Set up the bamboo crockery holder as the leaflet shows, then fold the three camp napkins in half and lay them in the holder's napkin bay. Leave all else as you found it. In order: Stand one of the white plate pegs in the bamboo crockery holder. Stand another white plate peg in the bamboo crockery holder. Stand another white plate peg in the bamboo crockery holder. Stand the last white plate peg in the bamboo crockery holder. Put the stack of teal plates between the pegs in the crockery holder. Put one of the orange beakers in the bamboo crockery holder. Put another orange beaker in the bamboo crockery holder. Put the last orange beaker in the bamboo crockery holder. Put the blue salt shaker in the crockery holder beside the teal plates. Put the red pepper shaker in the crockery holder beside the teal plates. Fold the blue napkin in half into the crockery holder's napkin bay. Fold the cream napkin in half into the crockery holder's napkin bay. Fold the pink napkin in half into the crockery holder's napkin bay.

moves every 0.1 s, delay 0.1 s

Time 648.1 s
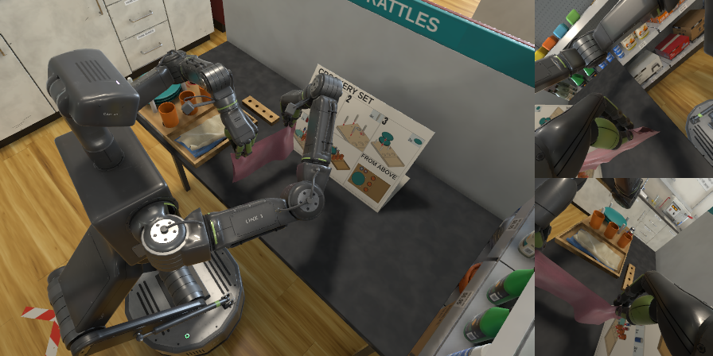C554 R515688446500600501435499576000t515540625i526551626m506553626r490543556l478542551e520671362 L478689412501600500434501576000t514464626i524451625m505451626r490457556l478458551e422671486

B488558518
B489553516
R501499498500500500500 B490548514
B491541512
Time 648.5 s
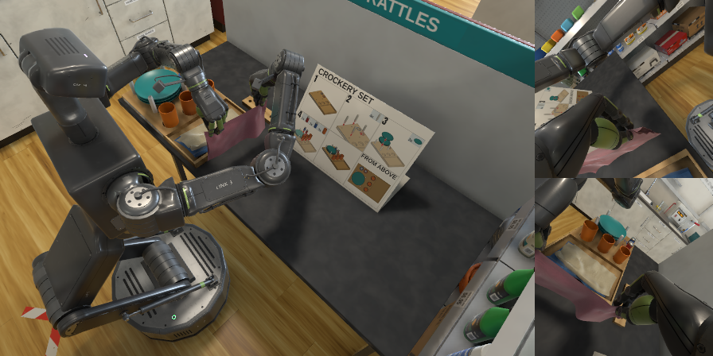C554 R493688466500600500431500572000t515540625i526551626m506553626r490543556l478542551e502671383 L458689431501600500431501572000t514464626i524451625m505451626r490457556l478458551e399671502

L500499497 B492534511
B494527508
B496519505
B498510503
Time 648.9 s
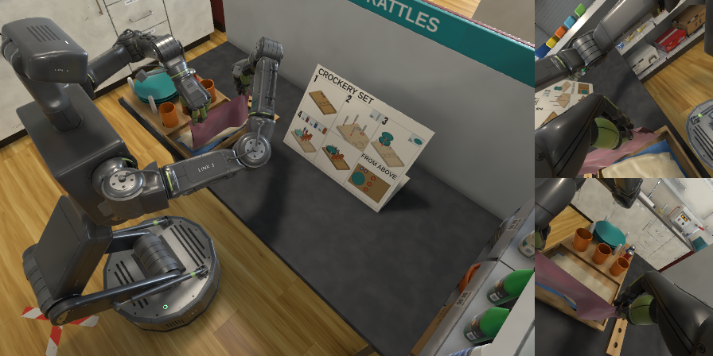C554 R481688476500600500429500571000t515540625i526551626m506553626r490543556l478542551e492671394 L447689440501600500429501571000t514464626i524451625m505451626r490457556l478458551e386671510

hold
hold
hold
hold
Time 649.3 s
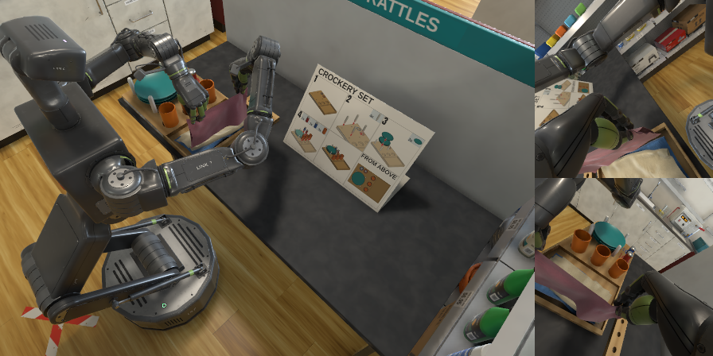C554 R481688477499600500429499571000t515540625i526551626m506553626r490543556l478542551e492671394 L447689440500600500429500570000t514464626i524451625m505451626r490457556l478458551e385671510

hold
hold
R500499499
hold
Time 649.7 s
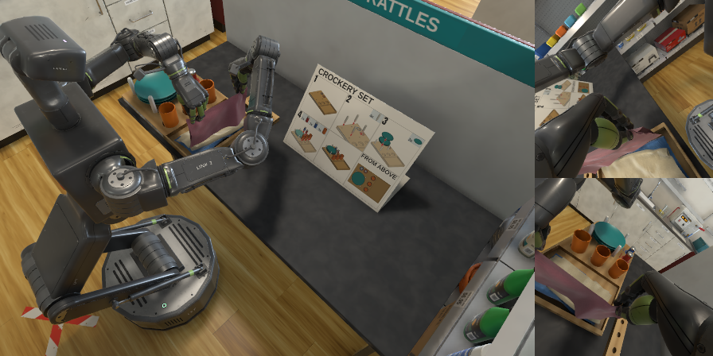C554 R480688477500600500429499570000t515540625i526551626m506553626r490543556l478542551e492671394 L447689441500600500429500570000t514464626i524451625m505451626r490457556l478458551e385671510

hold
hold
hold
hold
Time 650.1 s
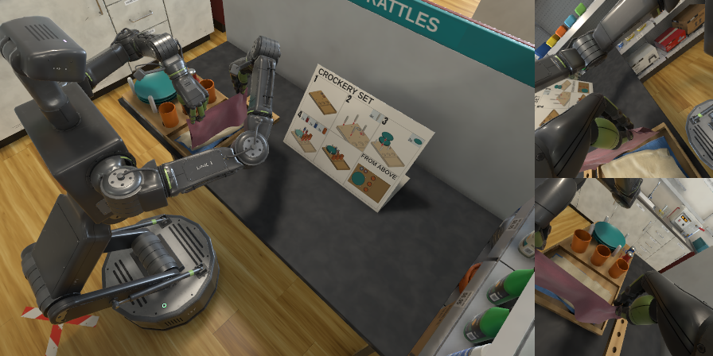C554 R480688477500600500429499571000t515540625i526551626m506553626r490543556l478542551e492671394 L447689440500600500429500570000t514464626i524451625m505451626r490457556l478458551e385671510

hold
hold
hold
hold
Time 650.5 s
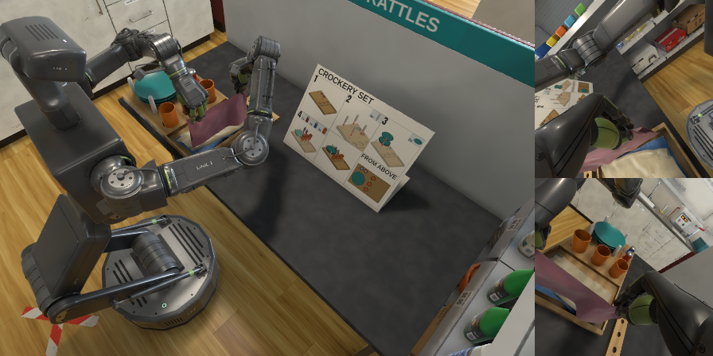C554 R480688477500600500429499571000t515540625i526551626m506553626r490543556l478542551e492671394 L447689440500600500429500570000t514464626i524451625m505451626r490457556l478458551e385671510

hold
hold
hold
hold
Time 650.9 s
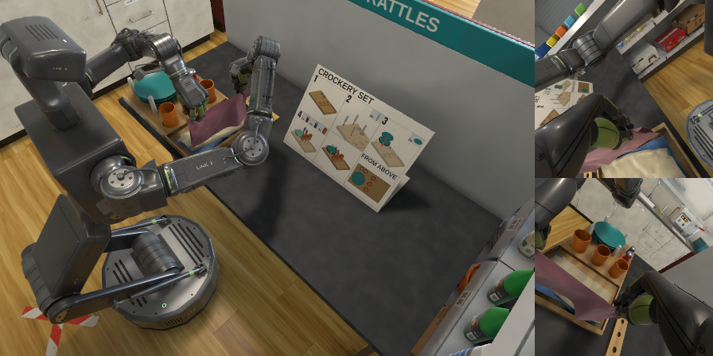C554 R480688477500600500429499571000t515540625i526551626m506553626r490543556l478542551e492671394 L447689440500600500429500570000t514464626i524451625m505451626r490457556l478458551e385671510

hold
hold
R498499501 L498499501
R496499502 L497499502
R495499504 L495500504
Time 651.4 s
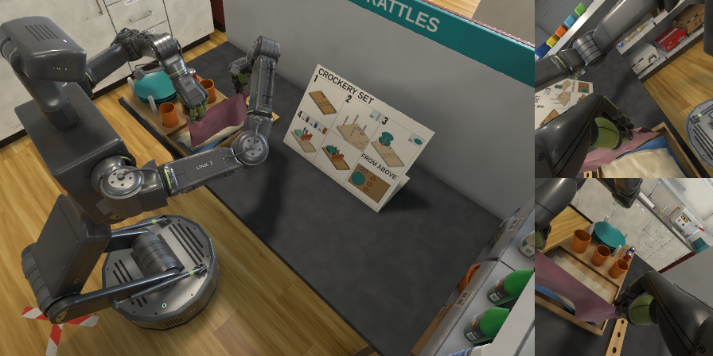C554 R480688477500600500429499571000t515540625i526551626m506553626r490543556l478542551e492671395 L446689441500600500429500570000t514464626i524451625m505451626r490457556l478458551e384671511

R493499506500500499500 L493500506
R492500508 L492500508
R490500509 L491500509
R489500511501500499500 L489501511
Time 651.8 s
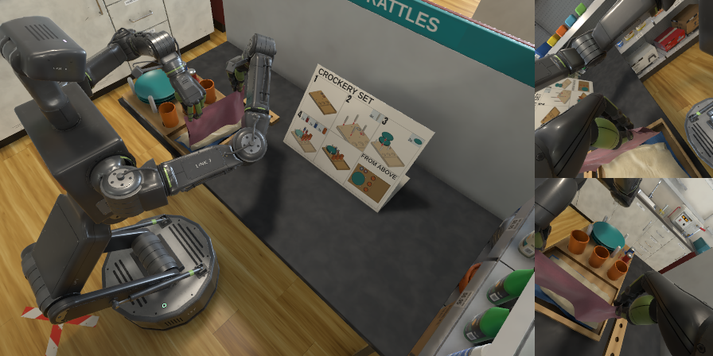C554 R477688481500600500429500571000t515540625i525551626m506553626r490543556l478542551e490670398 L443689445501600500429500570000t514464626i524451625m505451626r490457556l478458551e380672512

R488500512 L488501512
R487501512501500499500 L487501513
R486501512501500499500 L486501512
R486501512501500499500 L487501512
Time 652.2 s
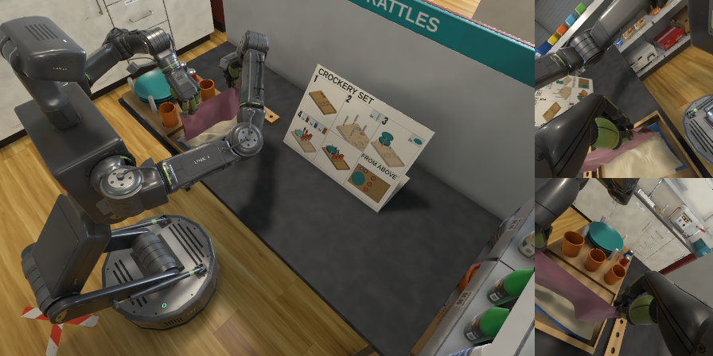C554 R471689486502600502429500571000t515540625i525551626m506553626r490543556l478542551e487670402 L438690450501600500429501570000t514464626i524451625m505451626r490457556l478458551e372674515

R487501512501500499500 L487501512
R488501512501500499500 L487501512
R487501512501500499500 L487502511
R487502512501500499500 L487502511
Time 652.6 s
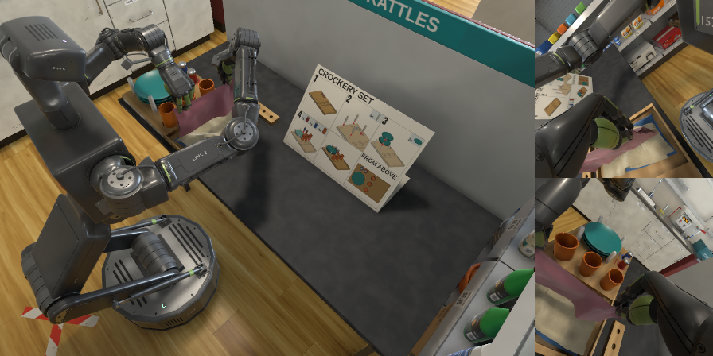C554 R466690492503600502429500571000t515540625i525551626m506553625r490543556l478542551e484670407 L433691456501600500429501570000t514464626i524451625m505451626r490457556l478458551e364675517

R488503511501500499500 L487503511
R488503510501500499500 L488503510
R489503509 L489503509
R491503508501500499500 L491503508
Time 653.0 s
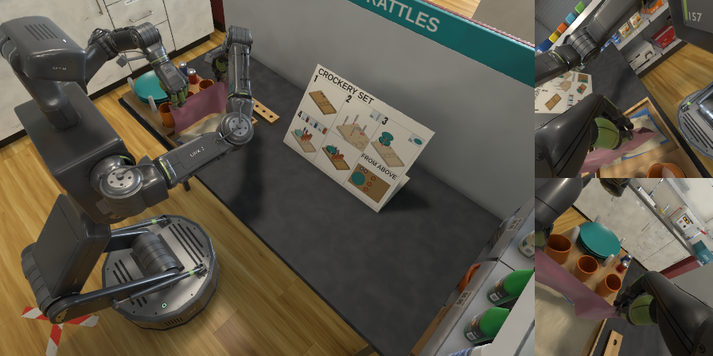C554 R460692497504600503429501571000t515540625i525551626m506553625r490543556l478542551e480670411 L427693461501600500429501570000t514464626i524451625m505451626r490457556l478458551e356677518

R492504507 L492503507
R493503506501500500500 L493503505
R494502505501500500500 L493503505
R495501504 L495502504
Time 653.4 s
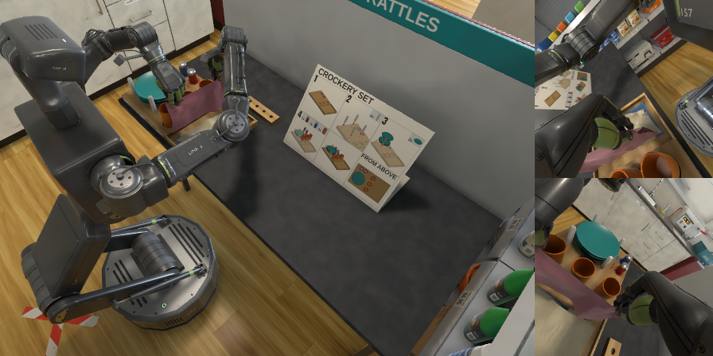C554 R457693500505600504429500571000t515540625i525551626m506553625r490543556l478542551e478671413 L424695464501600500429501570000t514464626i524451625m505451626r490457556l478458551e350677518

R496501503 L496501502
R497501501 L497501501
R498501500 L497500501
hold
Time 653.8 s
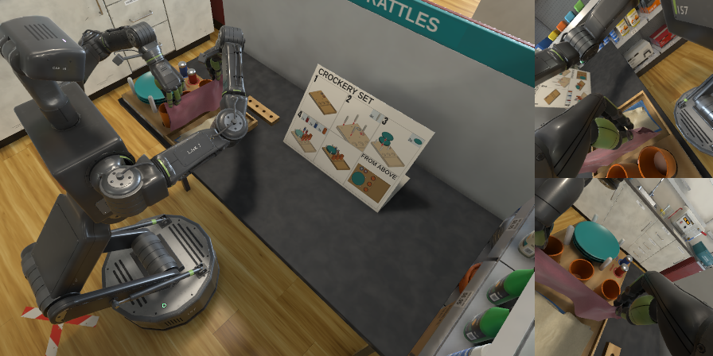C554 R456694502505600504429500571000t515540625i525551626m506553625r490543556l478542551e477671414 L423695466501600500429501570000t514464626i524451625m505451626r490457556l478458551e348678518

hold
R500498499
hold
hold
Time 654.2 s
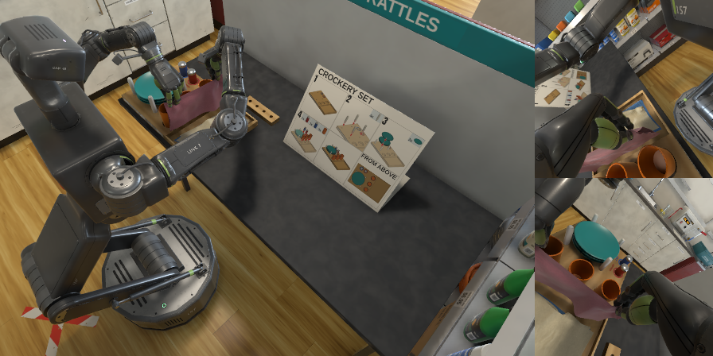C554 R456694502505600504429500571000t515540625i525551626m506553625r490543556l478542551e477671414 L423695466501600500429500570000t514464626i524451625m505451626r490457556l478458551e348678518

L500499498500501500500
L500500498
R501500498 L500501498
R501502498e502498497 L501502498
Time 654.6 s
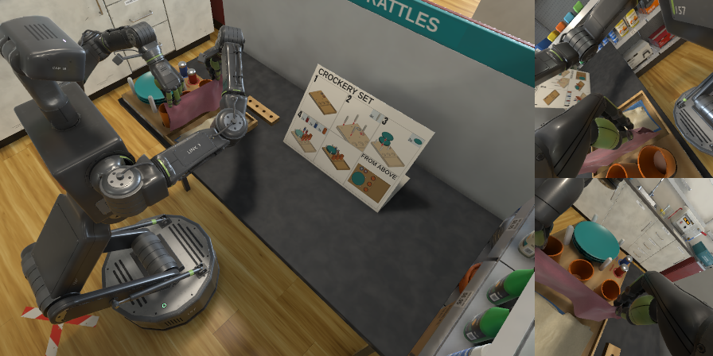C554 R456694502505600504429500571000t515540625i525551626m506553625r490543556l478542551e477671414 L423696466501600500430501571000t514464626i524451625m505451626r490457556l478458551e348678518

R502505498501500499500e503501496 L501504497
R503506497 L502507497500500501500
R503508496 L503509496
R503508496 L504509496
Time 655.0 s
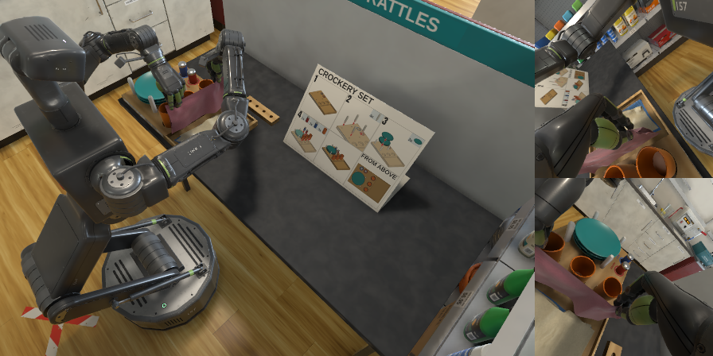C554 R457697501506600505429500571000t515540625i525551626m506553625r490543556l478542551e479672412 L424699465500600500430500571000t514464626i524451625m505451626r490457556l478458551e349680517

R504509494 L504509494
R506509493 L505508492
R508506492 L507506491
R508504491 L507504491
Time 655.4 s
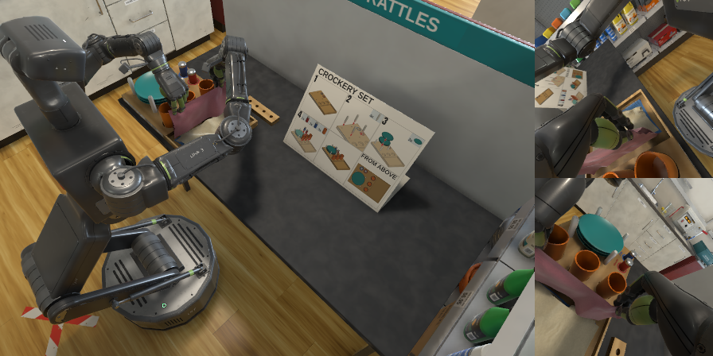C554 R459701499506600505429500571000t515540625i525551626m506553625r490543556l478542551e480675410 L426703463500600500430500571000t514464626i524451625m505451626r490457556l478458551e351682517

R508503490 L507503490
R508502490 L508502490
R508502490m500493497 L508502490
R508502490 L508502490e511499499
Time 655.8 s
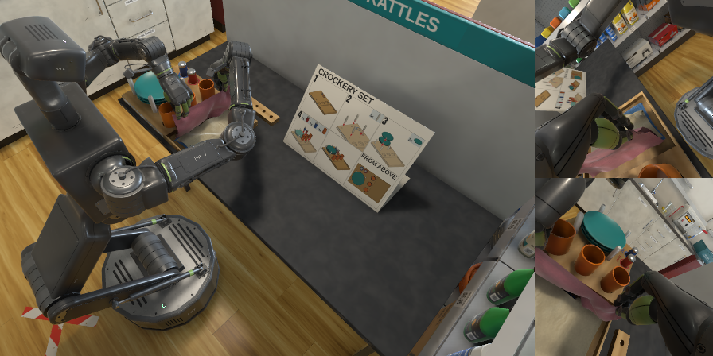C554 R463703495506600505429500571000t515540625i525551626m506553625r490543556l478542551e483677406 L430704459500600500430500571000t514464626i524451625m505451626r490457556l478458551e356683516

R507501491 L507502491
R507501493 L506501493
R504501494 L504501494
R503500496 L503500495
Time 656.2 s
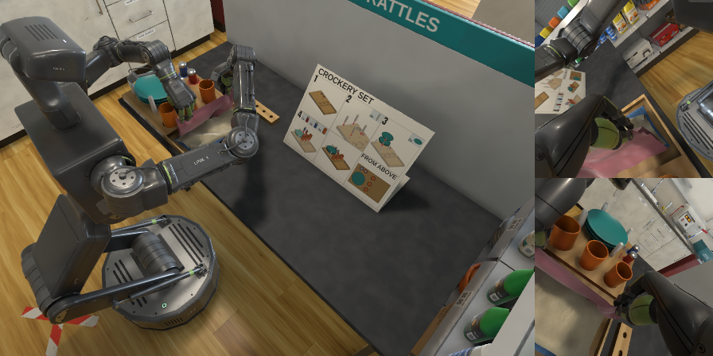C554 R466704492506600505429500571000t515540625i525551626m507553626r490543556l478542551e485678404 L433705456500600500430500571000t514464626i524451625m505451626r490457556l478458551e360683516

R502499497
hold
hold
hold
R501500498501500501500 L500500498501500501500
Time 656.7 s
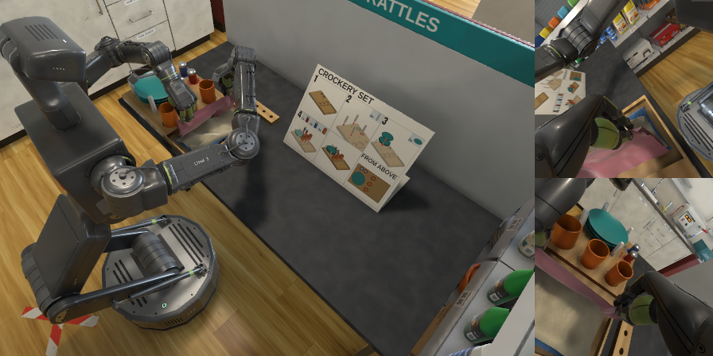C554 R466704492506600505429500571000t515540625i525551626m507553626r490543556l478542551e485678403 L433705456500600500430500571000t514464626i524451625m505451626r490457556l478458551e361683516

R502501496 L502501496502500501500
R504502494502500502500 L504502494502500501500
R505503493503500503500 L505503493503500502500
R506505491503500503500 L506504492504500503500
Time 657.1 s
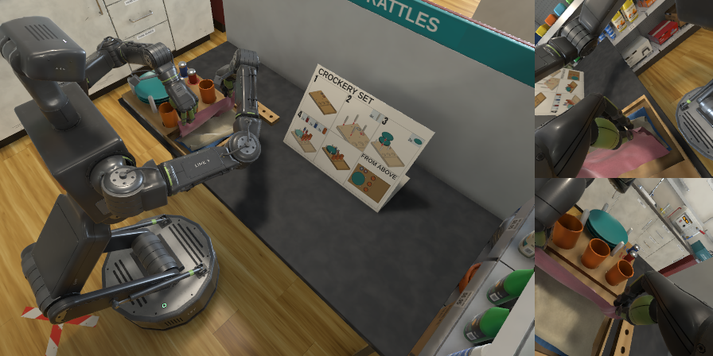C554 R468705490503600508429496571000t515540625i525551626m507553626r490543556l478542551e487681400 L434707454497600503430496571000t514464626i524451625m505451626r490457556l478458551e365683515

R507506490503500503500 L508505490504500503500
R508506490504500504500 L508506490504499503500
R508507491504500504500 L507507491504499504500
R508507491504500504500 L507507491504500504500
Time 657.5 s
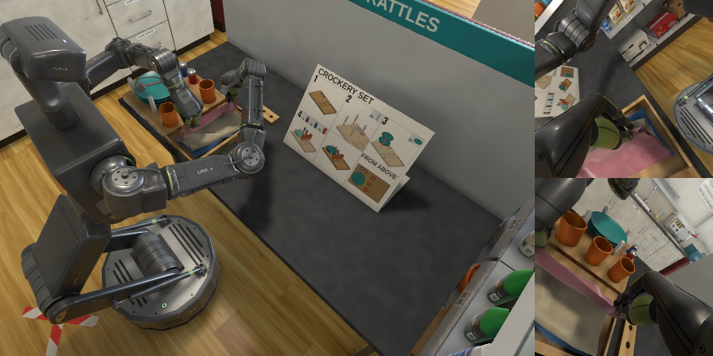C554 R471709487497599513430489570000t515540625i525550626m507553626r490543556l478542551e489686395 L438709451492599508430488570000t514464626i524451625m505451626r490457556l478458551e373682513

R507507491504500504500 L508507491504500503500
R507509491504500504500 L507508491504500503500
R507508491504500504500 L507508491504500504500
R507508491504500504500 L507508492504500504500
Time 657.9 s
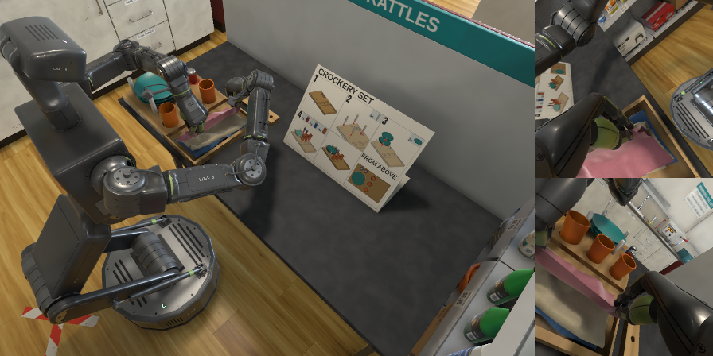C554 R474712484491598519431480570000t515540625i525550626m507553626r490543556l478542551e490691389 L441713448486598514431480569000t515464626i524451625m505451626r490457556l478458551e381682510

R507508492504500503500 L507507492504500503500
R506507493503500503500 L505507492503500503500
R504506494503500503500 L504506494503500502500
R503504496 L503504496502500502500
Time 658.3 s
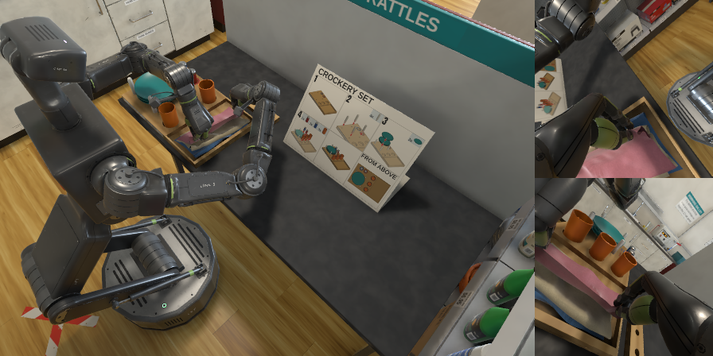C554 R477716481486596524432474568000t515540625i525550626m507553626r490543556l478542551e490695384 L444717445482596519432474568000t515464626i524451625m505451626r490457556l478458551e387682507

R502502497501500501500 L502502497501500501500
hold
R499500499 L499500499
hold
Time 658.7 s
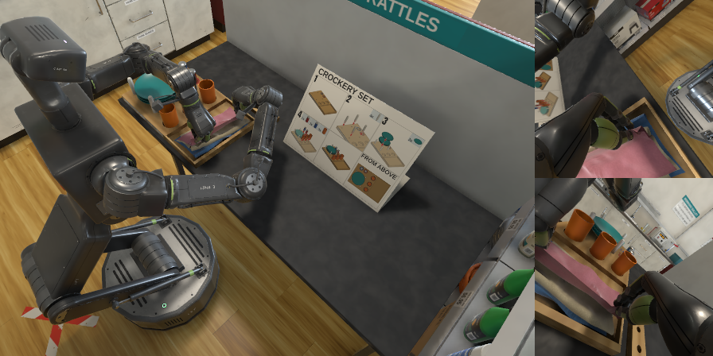C554 R477716480485596525432472568000t515540625i525550626m507553626r490543556l478542551e490696383 L444717445481596520432472568000t515464626i524451625m505451626r490457556l478458551e389682506

hold
R500500499501500500500 L500500499
R500501498 L501501498501500501500
R501502498501499501500e501499498 L501501497
R502502498 L502502498501500501500
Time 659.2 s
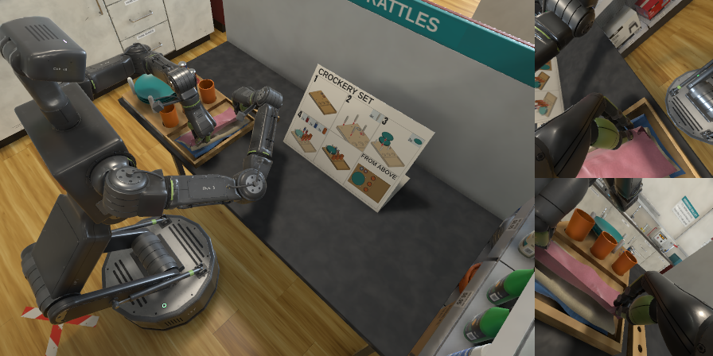C554 R478717480485595525432471567000t515540625i525550626m507553626r490543556l478542551e490697383 L445718444480596521432471568000t515464626i524451625m505451626r490457556l478458551e390682506

R502503497501500501500 L502503498501499501500
R502504497502500502500 L502504497502499502500
R502504497 L502504497
R501503498501500501500 L501503498501500501500
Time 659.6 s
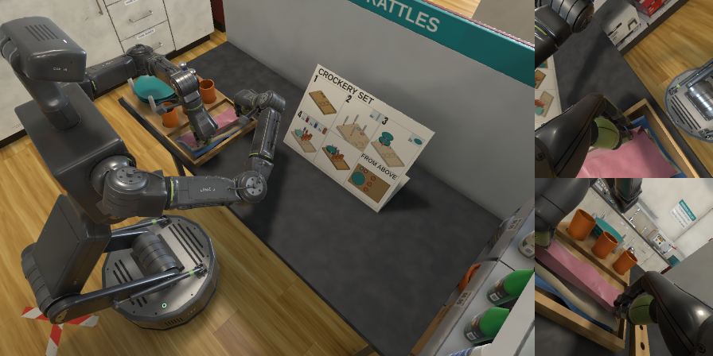C554 R479719479482595527432468567000t515540625i525550626m507553626r490543556l478542551e490698381 L446720443477595522433468567000t515464626i524451625m505451626r490457556l478458551e392682504

R500502498 L500503499
R499502499
R499500499501500500500 L499500499
R499499500
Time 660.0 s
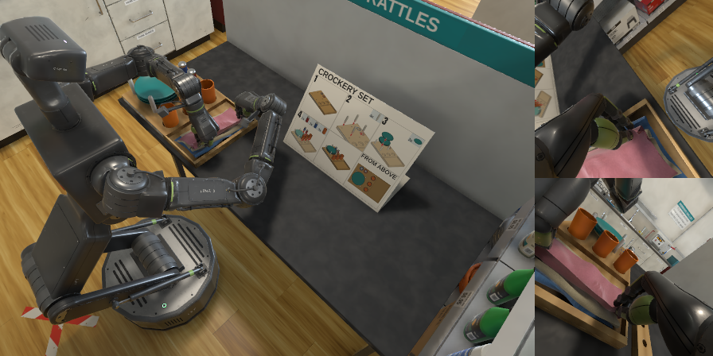C554 R479720479482594528433468567000t515540625i525550626m507553626r490543556l478542551e490699381 L446721443477595523433468566000t515464626i524451625m505451626r490457556l478458551e392682504

hold
hold
Lm501508496
Rt501506497i498501500m499502499r500499502l500499501 L499499500501500500500t501492497i500498500m502498499r500501502l500500501
Rt500486500i500518502m500517501r500498506l501498505 Lt500511499i502480502m502485500r500501504l500501503
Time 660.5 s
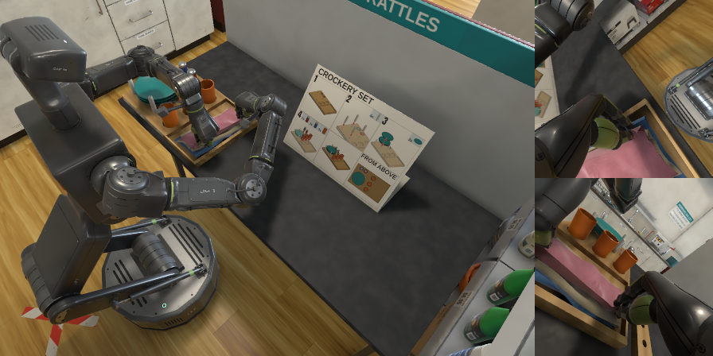C554 R479720479482594528433467566000t515540625i525551626m507553626r490543556l478542551e490699380 L446721443477595523433467566000t515464626i524451625m506450626r490457556l478458551e393682504

Rt500473500i500529500m500528500r500499506l500499506 Lt500524499i501472501m500469499r500504507l501502507
Rt500471500i500526499r500498508l501498507 Lt500527500i501471500m499471500r500502508l501502506
Rt500481499i498514498m500516499r500499505 Lt500518499i498483498m499480499
Ri499508499r500499503 Lt500507499i498491498m500493499l500500502
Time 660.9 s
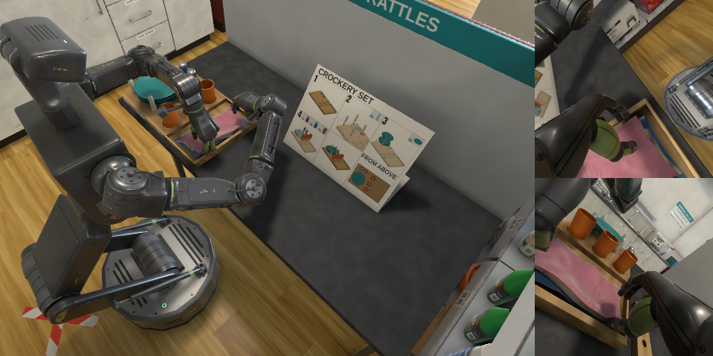C554 R479720479482594528433467566051t515514625i524579626m507580626r490540565l479539559e490699380 L446721443477594523433467566053t515488625i525421626m506419626r490460565l479461558e393682504

Rr500500501 Li499497500
Li500498500r500500501l500500501
hold
hold
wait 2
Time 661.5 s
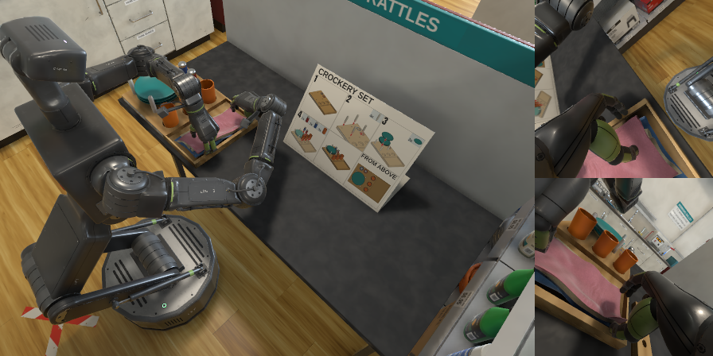C554 R479720479482594528433467566057t515511624i524583625m507583625r490540566l479539559e490699380 L446721443477594523433467566058t515490624i524417625m506417625r490460566l478461559e393682504

L499499499
R499498499
L499498499
R499497500
L499497500
R499498500
R499498499
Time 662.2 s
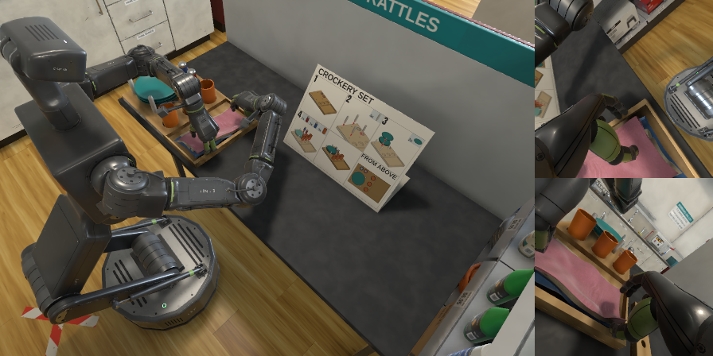C554 R479720479482594528433467566057t515511624i524583625m507583625r490540566l479539559e490699380 L446720443477594523433467566058t515490624i524417625m506417625r490460566l478461559e393682504

L499498500
R499497500
L500498500
R499498500 L499498500
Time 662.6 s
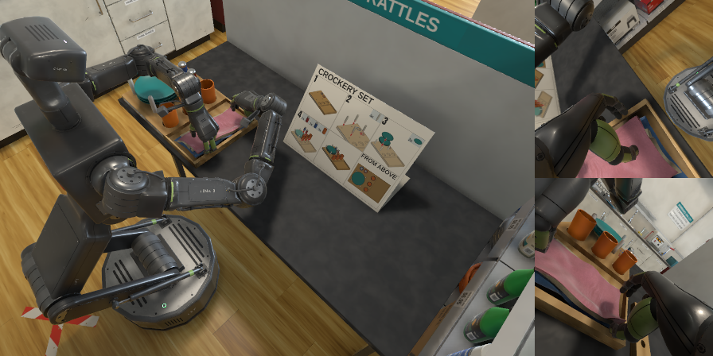C554 R479719479482594528433467566057t515511624i524583625m507583625r490540566l479539559e490698381 L446720443477594523433467566058t515490624i524417625m506417625r490460566l478461559e393682504

L499498499
R499498499 L499498499
R499497499
L499498500
